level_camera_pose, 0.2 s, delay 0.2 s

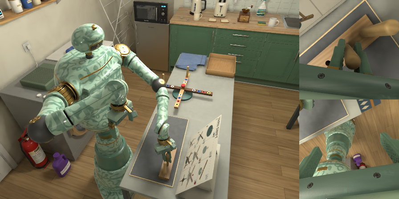R -139 685 619, 0 100 0, -52 0 -86, 110. L 70 1049 678, 15 91 -38, -94 1 -35, 17. Base. Camera 1127, -2 65 76, 100 3 0
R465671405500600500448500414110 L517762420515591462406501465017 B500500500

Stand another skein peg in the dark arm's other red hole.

L519754423516592463407501463000
